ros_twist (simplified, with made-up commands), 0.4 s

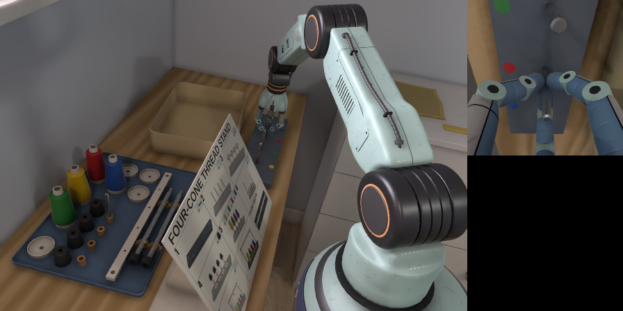R 261 -594 67, 3 -4 -100, 89 -45 5, 6, tips 0 -10 146, 9 5 147, -11 6 147. Base. Camera 185 462 751, 13 -78 -61, -96 -24 10

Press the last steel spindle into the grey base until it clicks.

twist: {linear: {x: 0.000, y: 0.000, z: 0.000}, angular: {x: 0.00, y: 0.00, z: 0.00}}
gripper: {position: 0.021}
thumb: {thumb_x: 0.000, thumb_y: -0.015, thumb_z: 0.000}
index: {index_x: 0.017, index_y: 0.007, index_z: 0.000}
middle: {middle_x: -0.009, middle_y: 0.004, middle_z: 0.000}
cmd_vel: {linear: {x: 0.000, y: 0.000}, angular: {z: 0.000}}
